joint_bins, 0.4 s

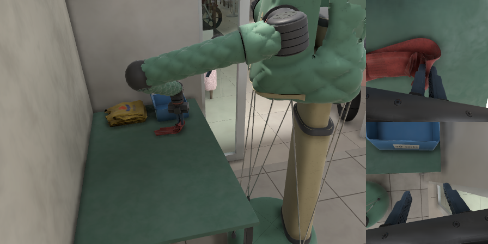R joints -35 33 30 142 38 -91 -21, 398 -511 223, 38 -7 -92, 44 -87 24, 60. L joints 78 5 -121 99 74 -61 5, 532 -174 53, -5 1 -100, -99 10 5, 8. Torso joints 872. Base. Camera 303 1301 923, 12 -86 -50, -99 -10 -7

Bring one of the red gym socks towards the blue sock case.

128 128 128 128 128 128 128 140 127 133 136 117 160 126 112 12 129 128 128 128
